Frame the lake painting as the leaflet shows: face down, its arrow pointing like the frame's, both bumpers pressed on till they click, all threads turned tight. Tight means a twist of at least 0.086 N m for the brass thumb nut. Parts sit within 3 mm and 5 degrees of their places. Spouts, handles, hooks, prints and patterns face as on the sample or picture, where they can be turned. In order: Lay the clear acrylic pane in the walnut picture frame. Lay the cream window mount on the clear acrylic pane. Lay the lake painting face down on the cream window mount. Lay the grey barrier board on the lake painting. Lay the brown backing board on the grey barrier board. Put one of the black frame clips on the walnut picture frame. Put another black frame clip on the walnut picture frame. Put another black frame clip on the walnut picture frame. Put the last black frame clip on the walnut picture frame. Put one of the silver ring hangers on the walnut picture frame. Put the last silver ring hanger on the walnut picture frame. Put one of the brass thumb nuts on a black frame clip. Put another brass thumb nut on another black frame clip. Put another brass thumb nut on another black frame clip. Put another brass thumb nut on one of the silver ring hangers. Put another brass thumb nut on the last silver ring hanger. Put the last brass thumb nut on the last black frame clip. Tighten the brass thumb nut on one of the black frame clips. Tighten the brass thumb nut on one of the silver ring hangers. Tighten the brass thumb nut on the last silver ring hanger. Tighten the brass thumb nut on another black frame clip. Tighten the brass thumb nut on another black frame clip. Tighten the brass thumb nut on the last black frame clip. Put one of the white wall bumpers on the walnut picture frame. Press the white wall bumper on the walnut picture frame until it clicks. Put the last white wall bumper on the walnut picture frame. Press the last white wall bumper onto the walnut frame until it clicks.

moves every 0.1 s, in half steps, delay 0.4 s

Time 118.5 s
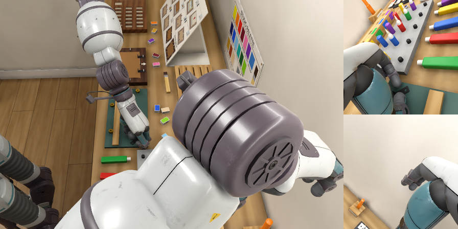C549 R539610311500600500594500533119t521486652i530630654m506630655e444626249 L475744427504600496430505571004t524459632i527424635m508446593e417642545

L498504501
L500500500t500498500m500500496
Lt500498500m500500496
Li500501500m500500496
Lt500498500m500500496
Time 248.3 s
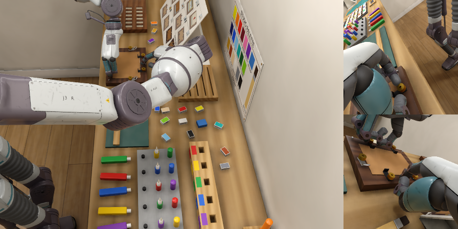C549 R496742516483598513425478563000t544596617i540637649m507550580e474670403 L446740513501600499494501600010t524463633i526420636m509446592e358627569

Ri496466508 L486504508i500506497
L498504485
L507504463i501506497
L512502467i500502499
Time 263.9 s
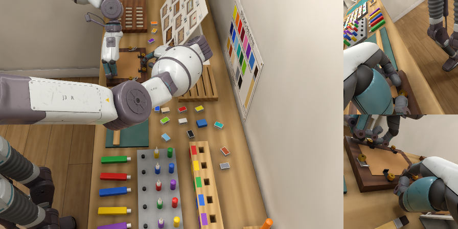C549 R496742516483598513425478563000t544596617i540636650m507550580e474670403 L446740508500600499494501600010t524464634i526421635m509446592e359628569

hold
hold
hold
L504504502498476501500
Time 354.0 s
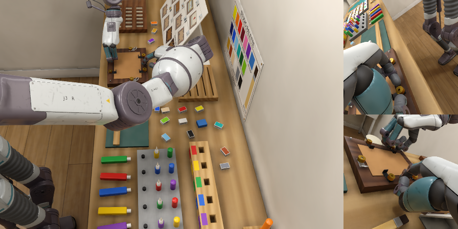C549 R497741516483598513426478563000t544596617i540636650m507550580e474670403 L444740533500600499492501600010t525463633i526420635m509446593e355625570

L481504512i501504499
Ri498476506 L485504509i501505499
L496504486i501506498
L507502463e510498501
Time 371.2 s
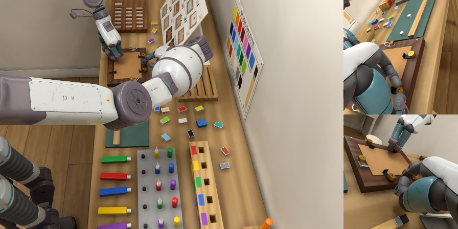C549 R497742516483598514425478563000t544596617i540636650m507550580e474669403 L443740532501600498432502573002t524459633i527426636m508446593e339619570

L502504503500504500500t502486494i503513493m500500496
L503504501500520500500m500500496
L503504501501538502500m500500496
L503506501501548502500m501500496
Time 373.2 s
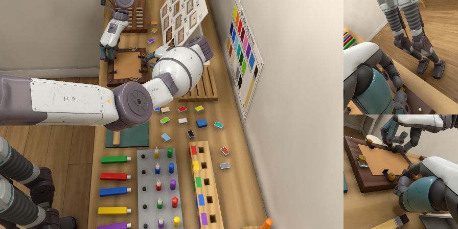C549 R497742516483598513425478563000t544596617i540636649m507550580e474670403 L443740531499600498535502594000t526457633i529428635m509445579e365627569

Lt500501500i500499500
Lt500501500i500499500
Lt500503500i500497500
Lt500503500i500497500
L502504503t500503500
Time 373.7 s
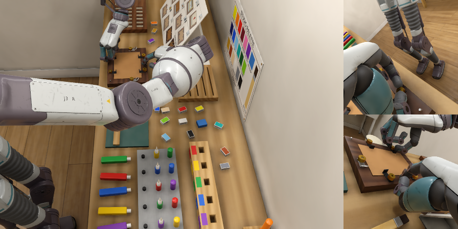C549 R497742516483598513425478563000t544596617i540636649m507550580e474670403 L443740531499600499535502594003t526459633i528426635m509445579e365627569

Lt499501500m500500504
L502504503500498500500t499500501i499499500m500500507
L502504503500484500500t498499501i498499500m500499509
L502502503498464501500m500500508
Ri498475507 L500502504498444501500i499500500m500500507e454484505
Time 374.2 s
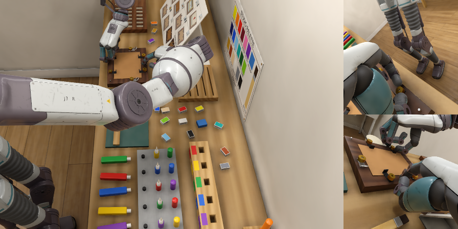C549 R497742516483598513425478563000t544596617i540636649m507550580e474670403 L443740532499600499535502594007t526462633i528423635m509446580e365628569

L501504506500428500500
L501502506499420498500
L501504506499420498500m500500501
L501502506499426498500
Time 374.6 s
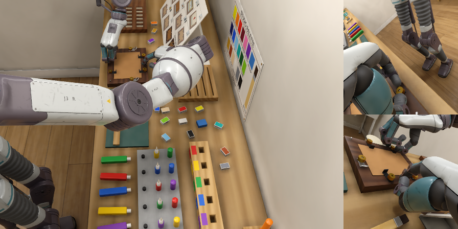C549 R497742516483598513425478563000t544596617i540636649m507550580e474670403 L443740532499600499510501599006t524461634i526423635m509446590e359626569

L500502504498434497500
Ri497475506 L500504504498452497500
L502504503499470498500t500498500i500502500
L504504502499486498500t500495500i501505500
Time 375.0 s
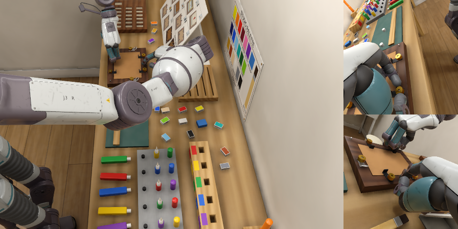C549 R497741516483598513425478563000t544596617i540636650m507550580e474670403 L443740532499600499454501589006t524461634i526423635m509446592e345621570

Ri497475506 L502504503
Lt500501500i501505500
Lt500498498i500502498
Lt501492496i501507496m500500497
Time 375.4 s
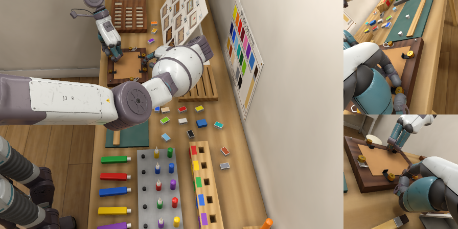C549 R497741516483598514425478563000t544596617i540636650m507550580e474670403 L443740532501600498433502574004t524459634i527424636m509446592e339619570

Lt502487493i502511493m500501496
Lt501492496i501507496
Ri498475505 L502502503500502500500t501493497i501507497m500500496
L503502501500520500500m500500496
L503504501501538502500t501492497m500500496
L504504502499546503500t502491497i502509496m500500496
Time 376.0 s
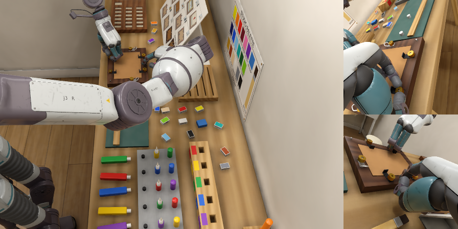C549 R497741516483598514425478563000t544596617i540636650m507550580e474670403 L443740532501600498433502574000t524457632i527427635m509446589e339619570

L503504501499548503500m500500496e543512502
Ri497474506 L503506501500548500500t501490496i502511495m500500496
L503506501500548500500t501488495i502512494
L502506499499548503500t500487494i502513493m500499498
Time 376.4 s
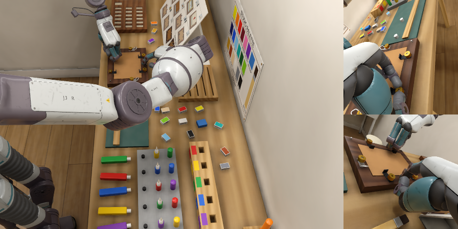C549 R497742516483598513425478563000t544596617i540636649m507550580e474670403 L443740532501600499448502586000t524457632i527427635m509446585e344621570

Ri497473507 L502506499499550503500m500499498
L502506499501550502500m500498498
L502506499501548502500
Ri497474507 L502506499501548502500
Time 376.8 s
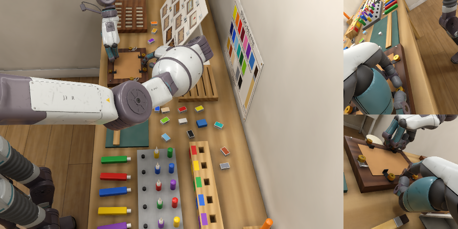C549 R497742516483598513425478563000t544596617i540636649m507550580e474669403 L443740532501600498482502598000t526457633i527427635m509446581e352624570

L500506500501546502500e547506497
L501506502499530503500
hold
hold
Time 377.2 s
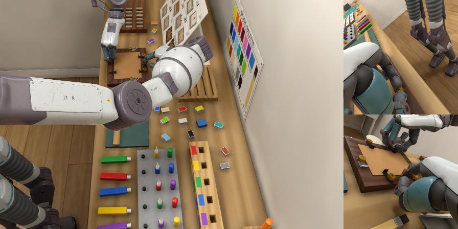C549 R497742516483598514425478563000t544596617i540636649m507550580e474669403 L443740532500600498519502598001t527457633i527427635m509444578e361627569

Ri498473507 L502504503
hold
hold
hold
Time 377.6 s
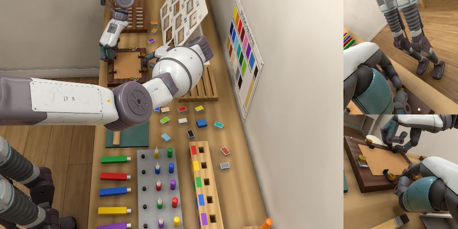C549 R497742516483598514425478563000t544596617i540637649m507550580e474670403 L443740532499600498536502593001t527457633i527427635m509444578e365627569

Lt498488494i503512493
Lt499495498i501505498
Ri497474506 Lt500501500i499500500
Li499499500
Lt500501500
Lt500501500i500499500
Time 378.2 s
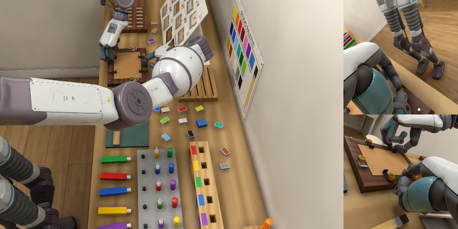C549 R497741516483598513425478563000t544596617i540636650m507550580e474670403 L442740532499600498535502594001t527457633i528427635m509444578e365627569

Lt500503500i500498500
Lt500504500i500497500
Li500497500
Lt499501500m500501502
L502502503t498499500m500501507
L501496502
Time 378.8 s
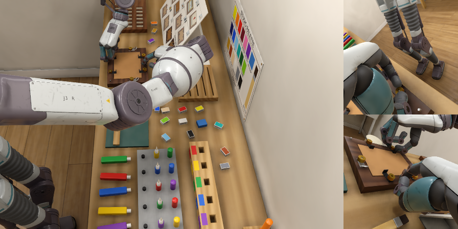C549 R497741516483598513425478563000t544596617i540636650m507550580e474670403 L442740532499600498536502593005t528460633i527425636m509444578e365627569

L503490501500498500500t498499500m500500507
L505488504500484500500t498500500m500500507
L505490509500464500500m500500507
Ri497475506 L506496510500446500500
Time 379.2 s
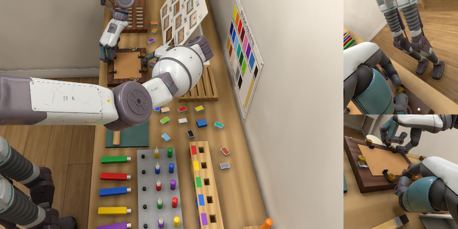C549 R497741516483598513425478563000t544596617i540636650m507550580e474670403 L442740532499600498536502593007t526461633i527422636m509445583e365627569

L506500510498434501500
L506502513497430499500m500500501
Ri498475505 L506504513499428498500
L507502512499426498500
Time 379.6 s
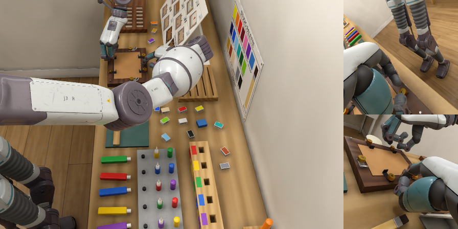C549 R497741516483598514425478563000t544596617i540636650m507550580e474670403 L443737532499600499518501598007t524461633i527422636m509445591e358624570

L506502510499428498500
L505502511499436498500
Ri497474506 L505502509499446498500
L504504507499468498500
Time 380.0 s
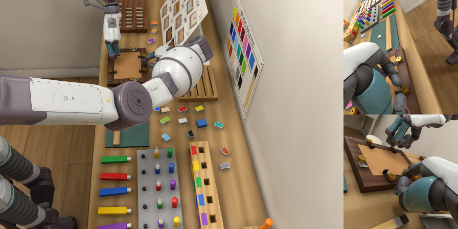C549 R497742516483598513425478563000t544596617i540636649m507550580e474670403 L444737534499600499465501594007t524461633i527422636m509445593e346621570

L502504503499488498500
hold
Ri497473507 L504504502
hold
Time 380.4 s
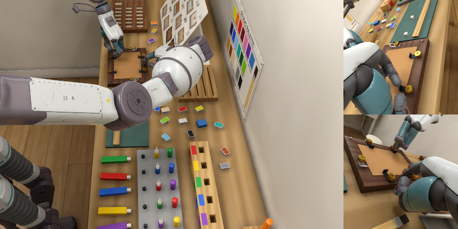C549 R497742516483598513425478563000t544596617i540636649m507550580e474670403 L445736535500600498429501570007t524461633i527422636m509445593e338618570

hold
R504532495i497474507
R504524495e512496485 L501504502500500500500
R504508495e524486478
R506492494e531476474
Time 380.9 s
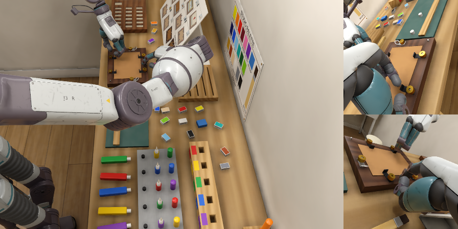C549 R497742516483598513425478563000t544596617i540636649m507550580e474670403 L445736535501600498427502568007t524461633i527422636m509445593e338618570

R507472493i498477505e534470472
R502458492495502491500i498483503e531474469
R489450486497506495500i500502500e529486452
R475450475498512497500t500501499i502515497
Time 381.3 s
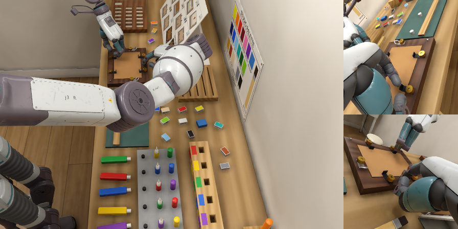C549 R496740516485598512425481563000t544596617i539629652m507550580e478667400 L445737536501600498427502568007t524461633i527422636m509445593e337618570

R463462462496520498500i502519496
R454470451496528498500i502515496
R444484440497532499500i501510496
R437496435498534501500i501507497e498534393
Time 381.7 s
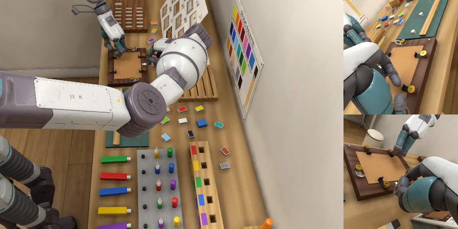C549 R496730513490599509427487567000t544595618i537613656m507550580e485664389 L446736536501600498427502568007t524461633i527422636m509445593e338617570

R435506437498534501500e490536400
R436514438497534499500
R438524437497534499500 L498504501
R442528440498534501500
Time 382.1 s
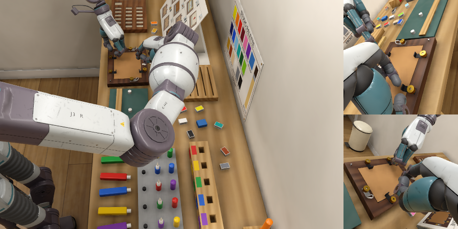C549 R486723502495600508442491581000t544596617i540632651m507550580e488669366 L446736536501600498427502568007t524461633i527422636m509445593e338617570

R448532445498530501500
R457530453498524501500
R471524468497518499500
R484518482497512499500
